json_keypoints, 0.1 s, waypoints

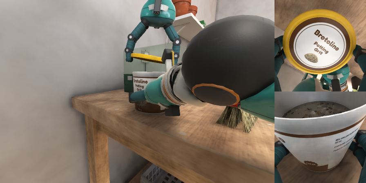R 439 240 911, 60 71 -37, 76 -64 -1, 91, tips 0 -56 146, 12 52 147, -12 52 147. L 449 255 1023, -7 12 -99, 50 -86 -13, 108, tips 0 63 146, 12 -62 147, -12 -61 147. Camera 169 61 991, 74 65 -18, 66 -75 0
{"right": {"points": [368.0, 154.5, 954.8, 397.0, 275.9, 911.3, 481.8, 204.5, 909.9], "thumb": [0.0, -56.0, 145.6], "index": [11.5, 52.2, 146.9], "middle": [-11.5, 51.8, 146.9]}, "left": {"points": [457.3, 241.4, 1142.1, 481.2, 200.5, 1014.7, 417.7, 310.0, 1031.6], "thumb": [0.0, 63.3, 146.0], "index": [11.5, -61.9, 147.0], "middle": [-11.5, -61.0, 147.1]}}

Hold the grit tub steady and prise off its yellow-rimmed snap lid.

{"right": {"points": [368.8, 154.4, 955.0, 402.1, 271.5, 911.3, 476.7, 210.0, 910.1], "thumb": [0.0, -37.6, 145.6], "index": [11.5, 37.1, 147.0], "middle": [-11.5, 37.6, 147.0]}, "left": {"points": [456.6, 242.8, 1142.1, 477.3, 206.5, 1016.3, 421.3, 303.3, 1029.6], "thumb": [0.0, 35.7, 147.6], "index": [11.5, -39.6, 148.9], "middle": [-11.5, -39.7, 148.8]}}
